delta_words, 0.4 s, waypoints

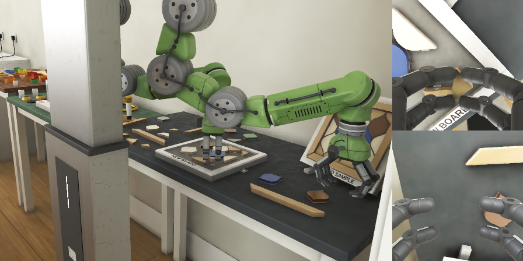R 376 402 850, 0 100 0, -69 0 72, 47, tips 19 -32 131, 18 31 131, -18 32 131, -18 -32 131. L 61 420 1093, 0 100 0, -6 0 -100, 3, tips 19 10 131, 18 -9 131, -18 -10 131, -18 9 129. Base. Camera 463, 1 29 96, 100 -3 0

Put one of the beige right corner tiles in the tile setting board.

R right 0 tipaway 0 open 1t500499500i500500500m500499500r500499500 L down 17 close 3t500496497i500506497m500509494r500492495 B500500500
